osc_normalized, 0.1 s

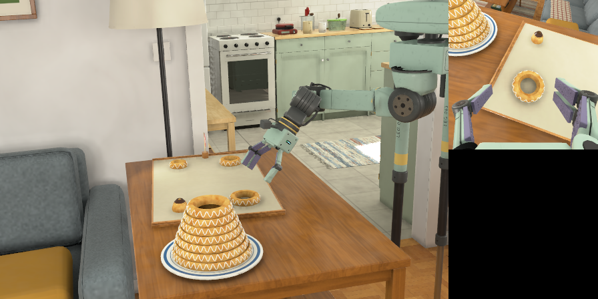R 730 -111 99, 63 -13 -77, -9 -99 9, 108. Base. Camera 1523 1100 614, -47 -83 -29, -86 51 -5

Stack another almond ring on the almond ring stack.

[0.001, -0.024, -0.036, 0.000, 0.002, -0.007, -0.80, 0.000, 0.000, 0.000]
